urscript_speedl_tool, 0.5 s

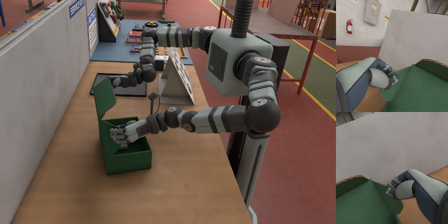R -225 538 1089, -51 34 -79, -84 -1 54, 0, tips 13 35 104, 18 44 106, 1 43 104, -10 42 102. L -142 545 817, -86 35 37, 40 1 92, 0, tips 14 -35 102, 18 -45 104, 4 -44 104, -10 -44 101. Base. Camera 747, 3 49 87, 100 -7 0

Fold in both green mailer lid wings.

speedl(in_tool([-0.002, -0.001, 0.000, 0.00, 0.00, 0.00]), a=5) # right
rq_move(255) # right
set_thumb([0.000, 0.000, 0.000]) # right
set_index([0.000, 0.000, 0.000]) # right
set_middle([-0.001, 0.005, 0.003]) # right
set_ring([0.000, 0.003, 0.001]) # right
speedl(in_tool([0.000, 0.001, 0.001, 0.01, 0.01, -0.02]), a=5) # left
rq_move(255) # left
set_thumb([0.000, 0.000, 0.000]) # left
set_index([0.000, 0.000, 0.000]) # left
set_middle([0.001, -0.002, 0.001]) # left
set_ring([-0.001, -0.003, 0.002]) # left
set_base([0.000, 0.000, 0.000])
